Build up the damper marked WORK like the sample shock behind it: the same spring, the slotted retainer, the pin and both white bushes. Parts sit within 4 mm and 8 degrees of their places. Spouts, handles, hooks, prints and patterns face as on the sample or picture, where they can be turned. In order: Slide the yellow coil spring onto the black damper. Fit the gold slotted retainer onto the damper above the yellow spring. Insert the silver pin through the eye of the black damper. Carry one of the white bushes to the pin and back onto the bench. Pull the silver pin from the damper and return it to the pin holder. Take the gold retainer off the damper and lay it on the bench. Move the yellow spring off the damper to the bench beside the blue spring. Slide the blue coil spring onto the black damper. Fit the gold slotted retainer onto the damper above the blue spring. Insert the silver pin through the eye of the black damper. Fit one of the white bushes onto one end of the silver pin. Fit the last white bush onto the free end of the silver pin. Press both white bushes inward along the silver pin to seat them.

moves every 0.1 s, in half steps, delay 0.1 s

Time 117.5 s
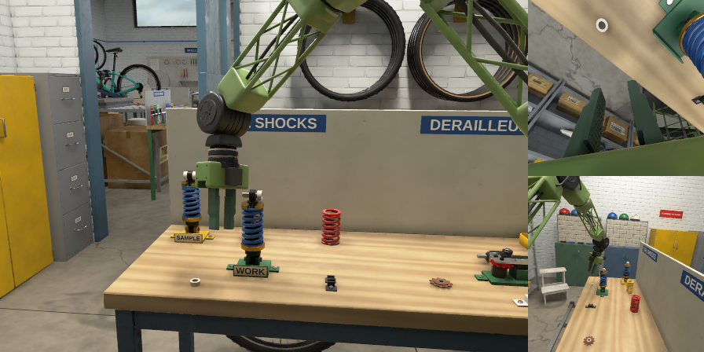C512 R476577460501596470570521569030e555442431

R464536502481518472500
R466538503481518472500
R468540501479516473500
R472544504478516475500
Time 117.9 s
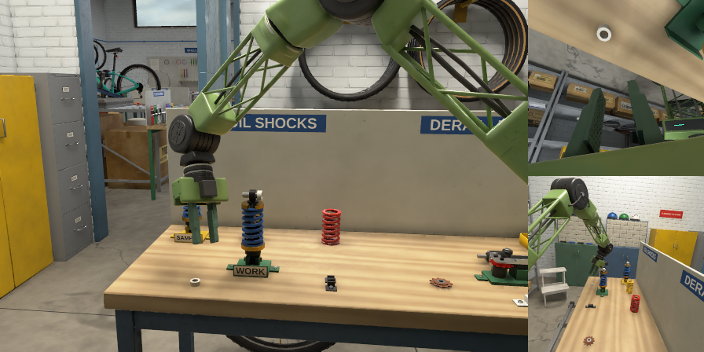C512 R469585460516588456582514556030e540458439

R478546504479518473500
R483544501481516474500
R490540499483514479500
R494532498488512484500
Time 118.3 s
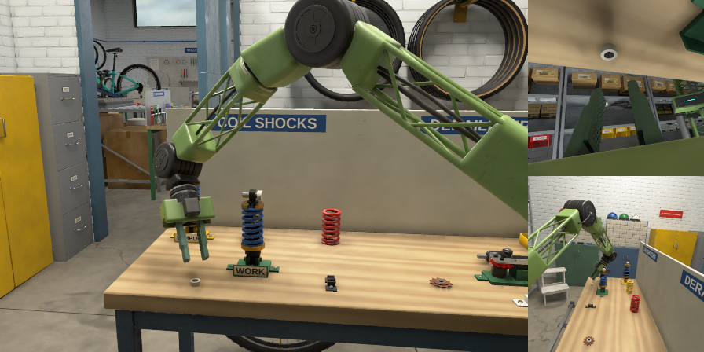C512 R464595461526576441589504545030e528477448

R498520499491508489500
R499514498493504494500
hold
hold
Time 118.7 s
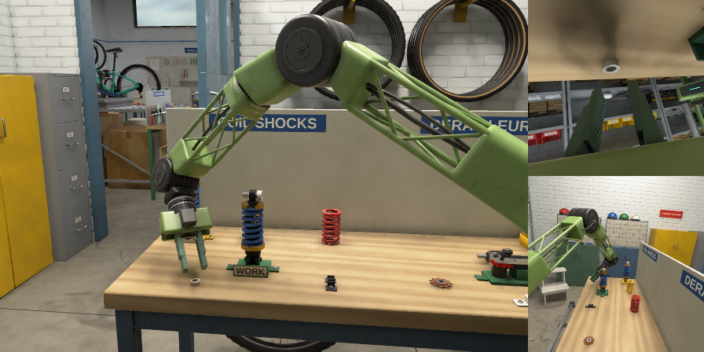C512 R464599461528570435592500540030e524485452

hold
R500502500
R500508500
R500518500
R500526500
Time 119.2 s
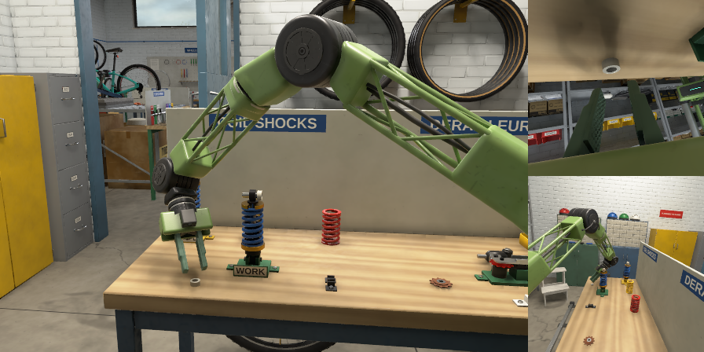C512 R464600460528571435592500540030e524485453

R502530501
R502526501
R500518500
hold
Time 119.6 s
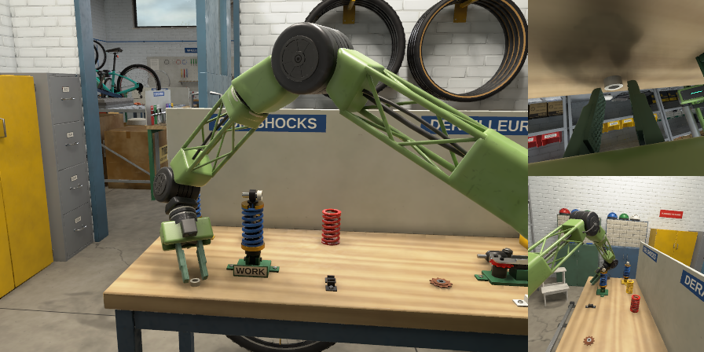C512 R464605461528570435592500540030e522489454

hold
R500500500502500499483
hold
R500500500500500500500
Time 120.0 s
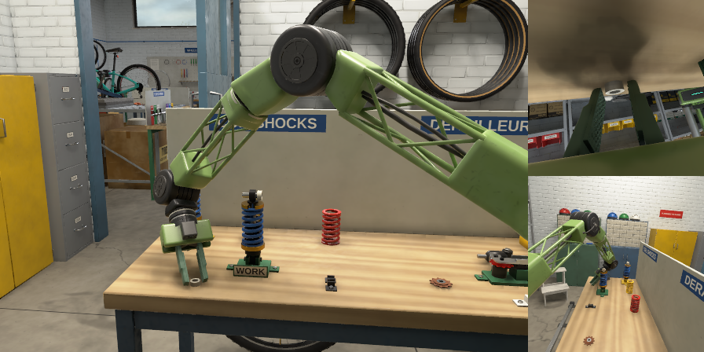C512 R464606461528571435592500540028e522489454

hold
hold
hold
R500498500500500500490
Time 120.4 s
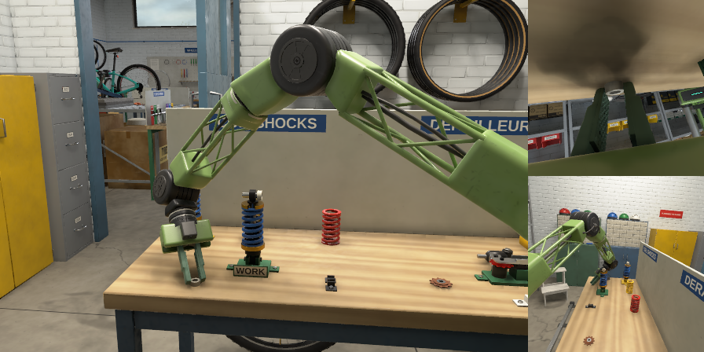C512 R464606461528571435592500540021e522489454

R500492500500502500500
R500484500502506499500
R499480502508514494500
R499478504513522489500
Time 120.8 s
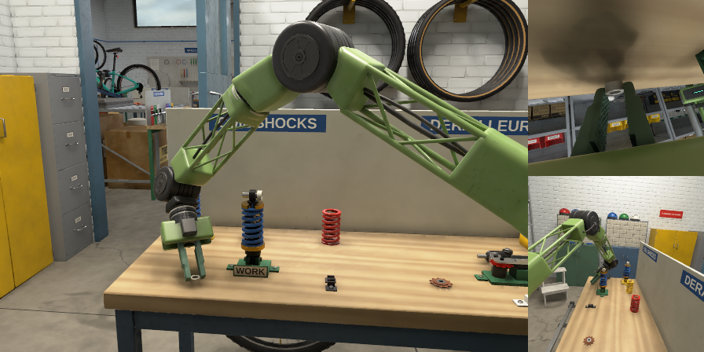C512 R464604461527572435593498536020e523487453

R500474508516526488500
R499472510518528487500
R501472511518530487500
R501474511518530487500
